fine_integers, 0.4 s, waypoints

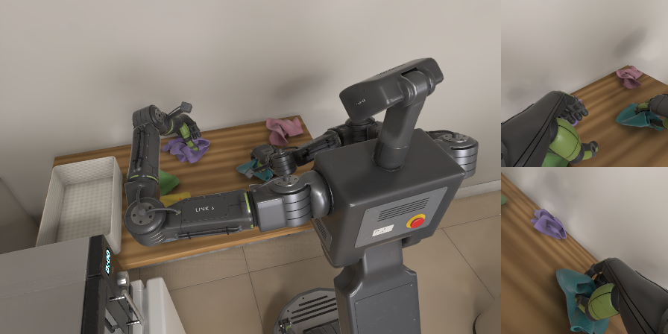R 422 177 958, 30 3 -95, 95 11 31, 9, tips 20 40 121, 20 75 125, 3 53 128, -12 54 122, -28 55 109. L 453 374 1112, -11 -41 -91, -97 25 1, 47, tips 15 -16 124, 21 -78 125, 4 -77 125, -13 -78 122, -28 -80 109. Base. Camera -444 442 1863, 68 -19 -71, -29 -95 -3
42218,17728,95823,19418,21677,3314,894,1972,4032,12136,2046,7535,12488,326,5317,12833,-1221,5450,12200,-2756,5498,10917,45258,37367,111168,16992,-21847,3716,4695,1513,-1578,12417,2083,-7807,12505,409,-7739,12503,-1265,-7785,12182,-2785,-8036,10934,0,0,0

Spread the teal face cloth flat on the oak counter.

39720,17758,94169,18974,21223,4142,24,1744,4966,11752,2049,7517,12487,471,4089,12188,-1222,5397,12200,-2739,5560,10917,45262,37366,111186,16993,-21848,3724,4692,1512,-1588,12418,2086,-7823,12472,412,-7802,12514,-1228,-7778,12175,-2780,-8055,10932,-6,0,1
